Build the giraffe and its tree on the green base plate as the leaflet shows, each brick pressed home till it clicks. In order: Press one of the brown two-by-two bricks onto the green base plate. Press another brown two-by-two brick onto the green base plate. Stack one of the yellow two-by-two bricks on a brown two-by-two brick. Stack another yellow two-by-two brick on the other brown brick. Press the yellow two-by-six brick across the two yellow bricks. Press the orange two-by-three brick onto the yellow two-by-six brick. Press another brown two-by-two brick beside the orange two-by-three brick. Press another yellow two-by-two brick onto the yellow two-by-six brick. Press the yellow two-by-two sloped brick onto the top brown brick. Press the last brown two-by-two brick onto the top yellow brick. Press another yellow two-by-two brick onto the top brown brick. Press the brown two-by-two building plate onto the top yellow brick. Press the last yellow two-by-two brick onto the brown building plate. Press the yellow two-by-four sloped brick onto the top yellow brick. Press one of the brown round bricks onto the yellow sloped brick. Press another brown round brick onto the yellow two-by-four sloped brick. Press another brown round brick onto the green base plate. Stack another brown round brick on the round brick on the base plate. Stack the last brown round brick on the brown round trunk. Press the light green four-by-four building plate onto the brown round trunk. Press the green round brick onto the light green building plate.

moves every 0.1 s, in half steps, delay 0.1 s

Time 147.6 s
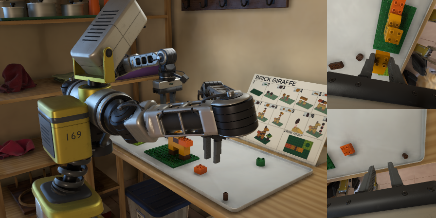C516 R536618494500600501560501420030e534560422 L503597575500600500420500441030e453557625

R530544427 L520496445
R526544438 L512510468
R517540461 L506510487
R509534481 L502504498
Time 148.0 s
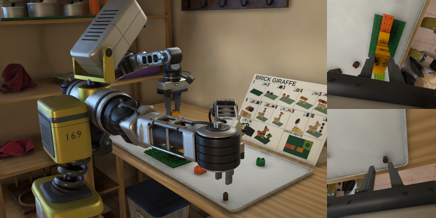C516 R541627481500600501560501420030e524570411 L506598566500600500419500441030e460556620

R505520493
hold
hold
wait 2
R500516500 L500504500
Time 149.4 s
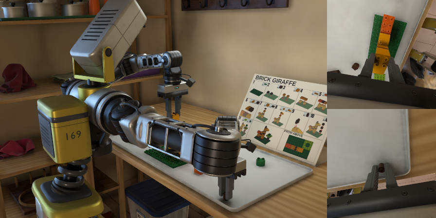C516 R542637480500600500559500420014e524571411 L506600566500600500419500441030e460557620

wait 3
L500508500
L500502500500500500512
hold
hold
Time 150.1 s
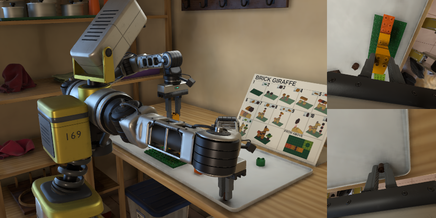C516 R542637480500600500559500420014e524572411 L506600566500600500419500441042e460557620

hold
R500498502 L500494500
R497480508 L499476504
R491458521 L496460515500498500500
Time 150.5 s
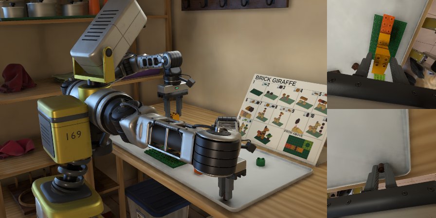C516 R542637481500600500559500420014e524571411 L506599566500600500419500441042e459556620

R478446547 L489468550500486500500
R468444573 L484488585500472500497
R462446588 L478506600500466500500
R458450591 L478520600500466500497
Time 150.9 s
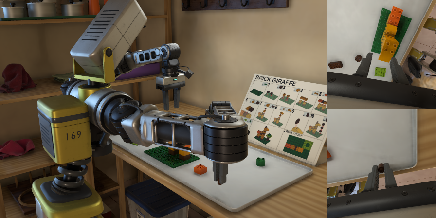C516 R536625493500600500560500420014e535562423 L503594580500600500429500430039e449556627

R458452591 L477528598500466500500
R460452590 L477532598500466500497
R460452590 L479534598500466500500
R458454591e515446605 L479534596500466502497
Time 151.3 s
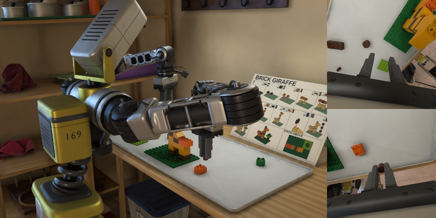C516 R528614513500600499560500420014e544550446 L499600601501600499449500414033e434562633

R459456593e505448604 L479536596502466502500
R459456593e496456602 L479538596502466500500
R461456592 L479538594502466500500
R460456590 L479540592500466500500e460510504
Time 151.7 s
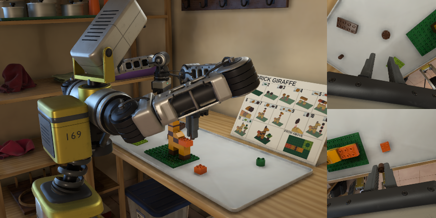C516 R519604533500600500559500420014e544540469 L494608622500600500473500404030e424567636

R458458591 L479542594500466500500
R458458591 L479540594502466500500
R462462586 L479542592502466500500
R468472575e466480573 L480544590500466500500
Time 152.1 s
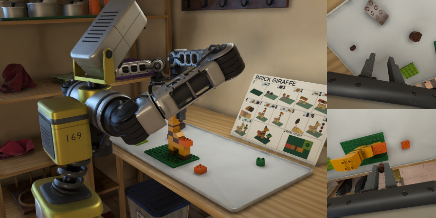C516 R509594555500600499560500420014e537535489 L489619645500600500502500400030e418570636

R477490554 L481544583500466500500
R486506530 L484540571502468500500
R496510513 L491536548502472500500
L498530527502478500500
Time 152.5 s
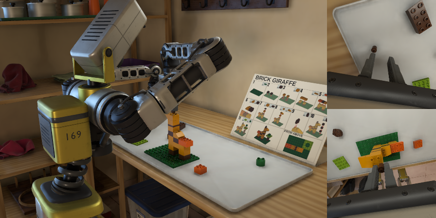C516 R505593563500600500560500420014e534534497 L486627660500600500524500403030e418572636

L499518510502488500500
hold
hold
hold
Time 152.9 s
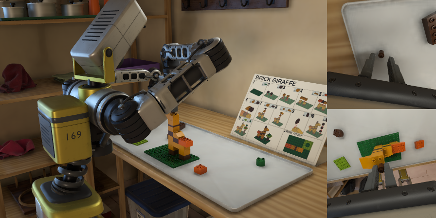C516 R505593563500600500560500420014e534534497 L486630662500600500532500405030e418573636

R500504500 L500514500
R498506500 L498528500
R498508500 L498532500
R500510498 L500524500
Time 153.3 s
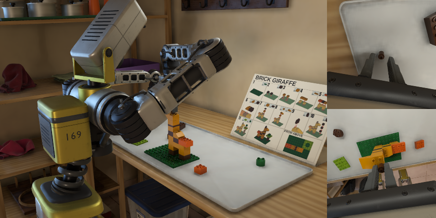C516 R505594564500600500560500420014e534535497 L485635662500600500531500405030e418574636

R500512498 L500516500
R500514500 L500510500500500500470
L500506502
L500504500
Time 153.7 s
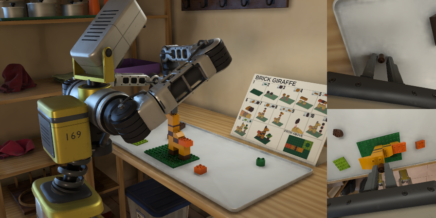C516 R505595563500600501559500420014e534535497 L485637662500600500531500405014e419575636

hold
L500502500
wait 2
R500504500
R500496500
R500494500
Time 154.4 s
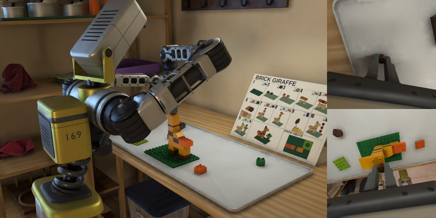C516 R505595563500600500560500420014e534535497 L485637662500600500531500405014e419575636

R500496500
hold
R500504500
R500506500
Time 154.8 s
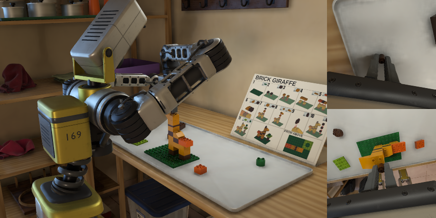C516 R505594563500600500560500420014e534535497 L485637662500600500531500405014e419575636

R500508500
R500510500
R500514500
hold
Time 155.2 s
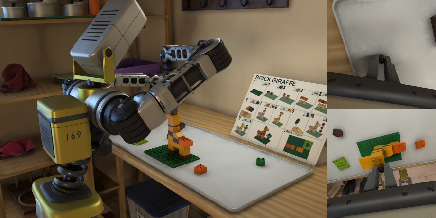C516 R505595563500600501559500420014e534535497 L485637662500600500531500405014e419575636

hold
R500506500
R500496500
R502494500501500496500
R502496502505500491500
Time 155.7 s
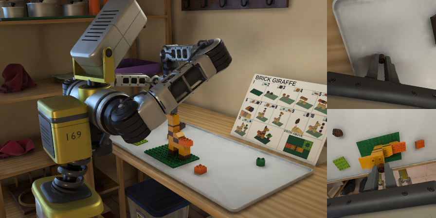C516 R505594563501600501559500420014e534534497 L485637662500600500531500405014e419575636

hold
R500504502502500498500
R500506500
R500508500
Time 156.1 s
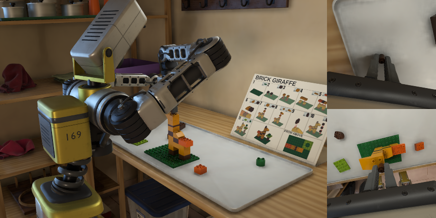C516 R505595563504600502559499420014e534533497 L485637662500600500531500405014e419575636

R500510500
R500512500
hold
hold
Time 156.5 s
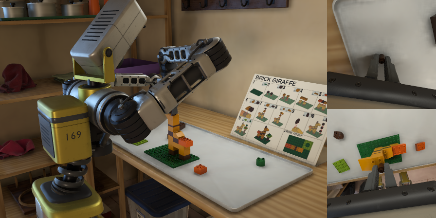C516 R505596563504600503559500419014e534534497 L485637662500600500531500405014e419575636

R500510500
R500512500
hold
hold
hold
R502516500
R500518500
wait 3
R502512500496500503500
R502508500495500507500
hold
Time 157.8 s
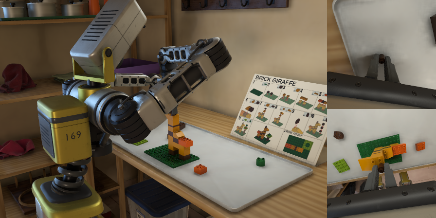C516 R505596563503600502559500419014e534535497 L485637662500600500531500405014e419575636

R500508500497500505500
hold
hold
R500508500
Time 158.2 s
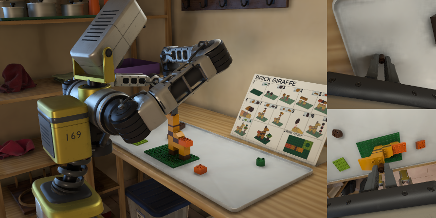C516 R505596563500600501559500419014e535535497 L485637662500600500531500405014e419575636

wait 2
R500504500
R500502500498500500512
hold
R500500500500500500500
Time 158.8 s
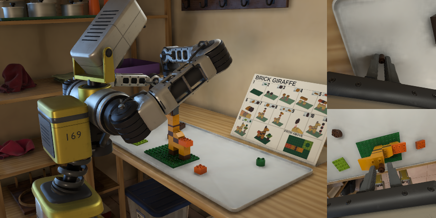C516 R505596563500600500559500419026e534535498 L485637662500600500531500405014e419575636

hold
R502496500 L502498500
R504478499 L503480495
R514462496 L506456485
R546472485502500498500 L510442456500496500500
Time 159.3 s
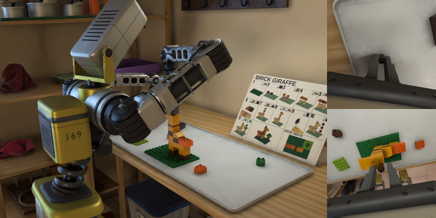C516 R506593563500600500559500419026e534534496 L486634661500600500532500405014e418574636

R579494475503502495505 L518440427500492500500
R595516470503502494500 L524446412500492500500
R595530470505502493508 L523452408498492500500
R591538473505502493500 L525454408498492500500
